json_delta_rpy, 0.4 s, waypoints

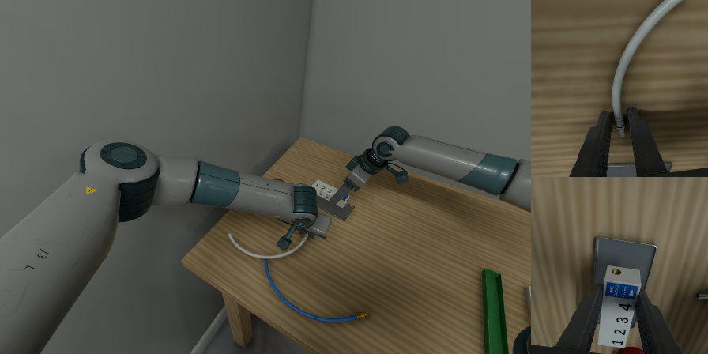R 624 -435 856, 30 20 -93, -54 84 0, 40. L 548 -293 816, 31 -31 -90, 71 70 0, 22. Camera 136 -30 1450, 72 -23 -66, -30 -95 0

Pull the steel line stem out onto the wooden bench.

{"right": {"position": {"x": -0.2, "y": -1.0, "z": -3.0}, "rotation": {"roll": 0.1, "pitch": -0.1, "yaw": 0.0}, "grip": 0.24}, "left": {"position": {"x": -2.5, "y": 0.7, "z": 15.2}, "rotation": {"roll": -0.1, "pitch": 0.0, "yaw": 0.7}}}
